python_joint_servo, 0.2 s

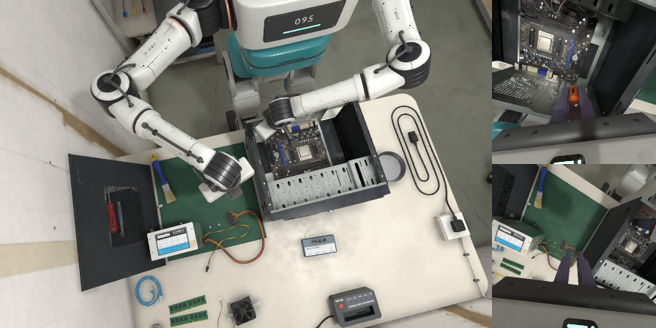R joints 104 52 -96 95 99 -94 23, 484 -281 982, 0 0 -100, -34 94 0, 16. L joints 102 -9 -113 92 -68 64 117, 298 -104 850, -16 -1 -99, 42 -90 -6, 20. Torso joints 347. Base. Camera 609 -260 1802, -22 5 -97, 25 97 -1
right.servo_j([1.810, 0.902, -1.681, 1.659, 1.725, -1.634, 0.410])
right.gripper.move(0.016)
left.servo_j([1.780, -0.160, -1.968, 1.603, -1.185, 1.122, 2.041])
left.gripper.move(0.020)
torso.move(0.347)
base.move(0.000, 0.000, 0.000)

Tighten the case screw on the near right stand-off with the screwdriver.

right.servo_j([1.810, 0.902, -1.681, 1.658, 1.725, -1.634, 0.408])
left.servo_j([1.779, -0.178, -1.971, 1.592, -1.187, 1.126, 2.049])
left.gripper.move(0.000)
